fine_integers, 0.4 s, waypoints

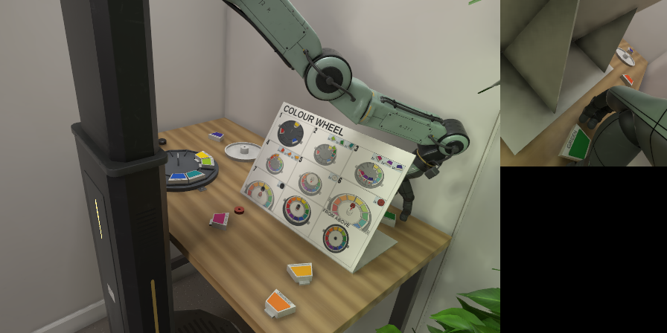R 499 -305 32, 4 -13 -99, -28 95 -14, 69, tips 19 12 149, 31 101 150, 8 101 150, -13 48 80. Base. Camera -352 -742 615, 55 68 -47, 79 -61 5
49932,-30463,3184,-4413,30842,-2123,6941,1943,1218,14863,3050,10063,14993,782,10075,14987,-1300,4832,7977,0,0,0

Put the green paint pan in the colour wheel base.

50020,-30457,2359,-4427,30817,-2143,6958,1952,1198,14862,3053,10041,14993,784,10054,14984,-1298,4832,7966,8,0,-1
